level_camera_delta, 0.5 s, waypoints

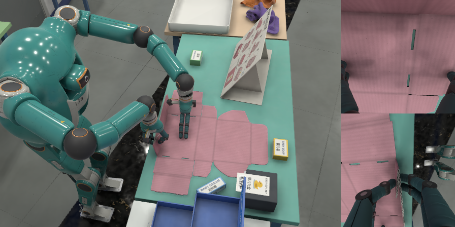R -124 1088 817, 8 99 6, -97 7 22, 4, tips 0 -12 142, 12 9 144, -12 10 145. L 4 1143 967, 1 100 -1, 18 1 98, 126, tips 0 102 125, 12 -102 128, -12 -102 128. Base. Camera 1139, -5 75 66, 100 6 0

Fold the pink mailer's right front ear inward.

R502502504501500500496t500508497i500492497m500492497 L495521503507502501500t500494505i500509506m500505503 B500501500
